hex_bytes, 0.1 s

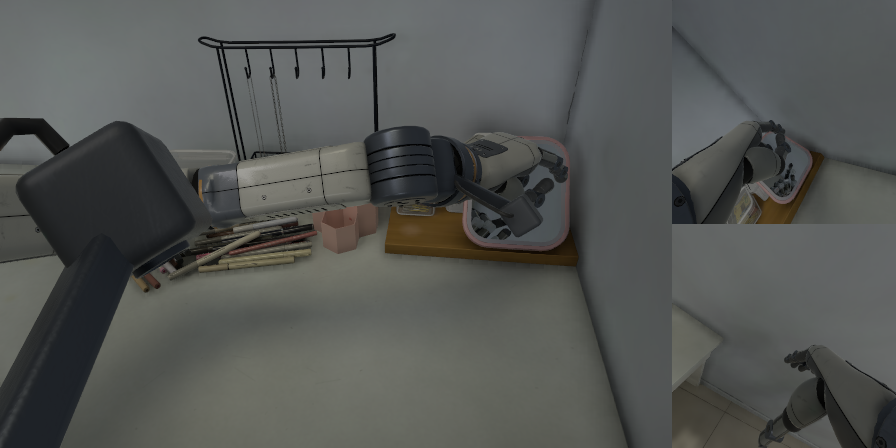R 25 217 -23, 0 100 0, 98 0 -19, 96, tips 15 -12 123, 21 106 124, 4 106 125, -13 107 122, -28 104 102. L 189 338 469, 35 89 28, -68 45 -57, 0, tips 33 -78 95, 29 -110 121, 5 -41 64, -10 -37 58, -22 -37 54. Camera 474, -4 59 81, 100 7 0

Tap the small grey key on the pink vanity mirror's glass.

8008008008008008000008008008008008008008008008008008008008008008007A485188B7FE7DC7B8FFF800800800800800800800800800800800800800800800
